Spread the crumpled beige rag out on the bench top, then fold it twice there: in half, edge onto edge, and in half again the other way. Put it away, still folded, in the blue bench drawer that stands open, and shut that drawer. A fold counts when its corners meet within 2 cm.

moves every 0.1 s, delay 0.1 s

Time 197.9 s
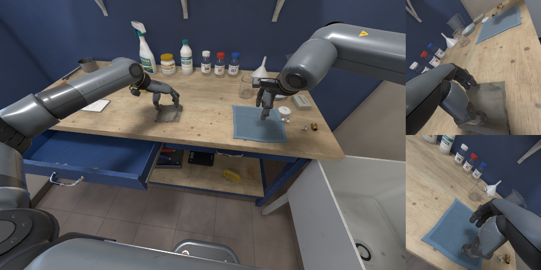C549 R552581353500600500513500599050t517513624i526579625m506580625r484580621e615524269 L458604385505600502411505454060t517491624i527417625m506414625r484413621e393556297

L496500493500516500500t500490500i499512500m500512500r501512500
L495500493500517500500t500491500i499511500m500512500r501512500
L495500493500517500500t500491500i499506500m500505500r500505500
L495500493500517500500t500497500i500503500m500506500r500505500
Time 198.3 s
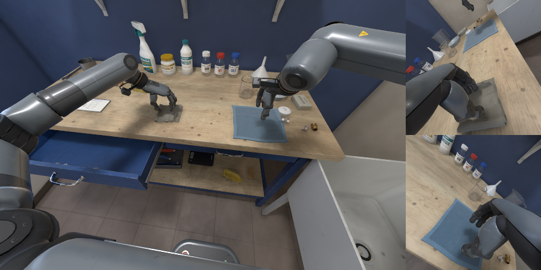C549 R552581353500600500513500599050t517513624i526579625m506580625r484580621e615524269 L456604382505600501403505478033t517479624i526431625m506428625r485428621e394557298

L496500493500516500500t500496500e506499506
L497500494500514501500t500498499i500503499m500502499
L497500496500512501500t499498500i500501500m500501500
L497500497500508500500
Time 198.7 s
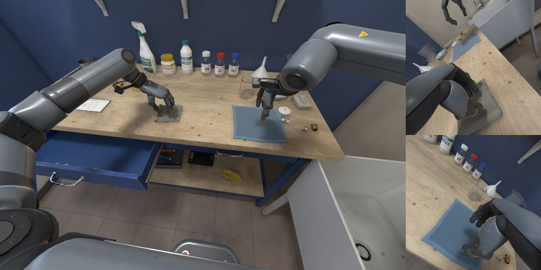C549 R552581353500600500513500599050t517513624i526579625m506580625r484580621e615524269 L454604379505600501400505502023t517473624i525434625m506434625r486433621e397557301

L499500498500504500500i500499500
hold
L500501499
L500508500
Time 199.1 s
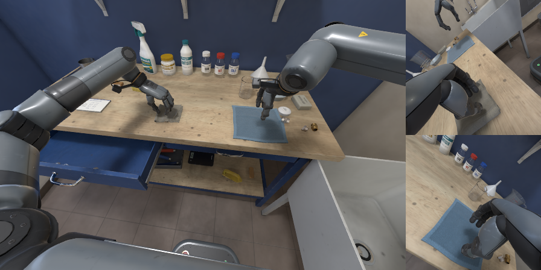C549 R552581353500600500513500599050t517513624i526579625m506580625r484580621e615524269 L454604378505600500401505510022t516473624i525434625m506434625r486433621e398558301

L500514500
L500511500
L499504500500501500500
hold
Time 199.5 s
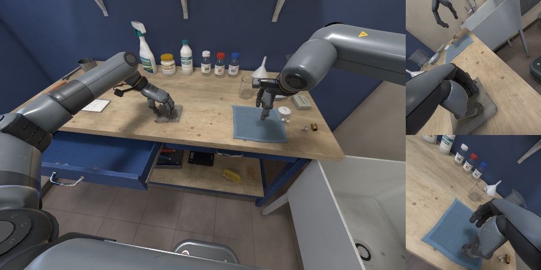C549 R552581353500600500513500599050t517513624i526579625m506580625r484580621e615524269 L454608378505600500401505510022t516473624i525434624m506434625r486433621e398559301

L501499500500500500500
hold
L500500500
L500502500
